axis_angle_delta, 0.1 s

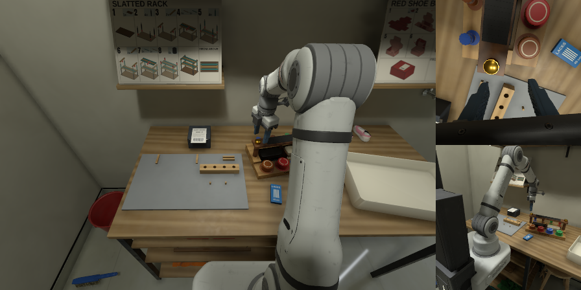R 608 -32 205, 1 0 -100, -90 -44 -1, 54. Base. Head 0 44. Camera 6 150 733, 72 0 -69, 0 -100 0

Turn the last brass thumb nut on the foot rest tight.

position: -1.9 0.1 1.0; rotation: 0.00 0.02 1.00 17.6; gripper: 7.0
